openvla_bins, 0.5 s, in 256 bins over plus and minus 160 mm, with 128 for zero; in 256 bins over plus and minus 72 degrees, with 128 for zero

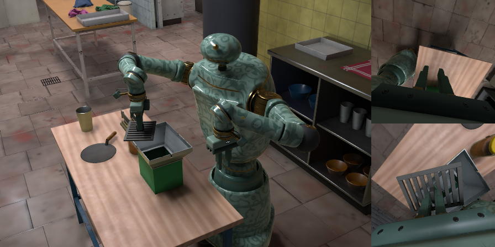R -184 10 1604, 3 87 49, 2 -49 87, 10. L 133 144 1398, 4 87 50, -88 26 -39, 24. Base. Camera 1111, -4 -87 -49

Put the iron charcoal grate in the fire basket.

169 167 191 126 92 108 1 128 128 128 128 128 128 56 128 128 128
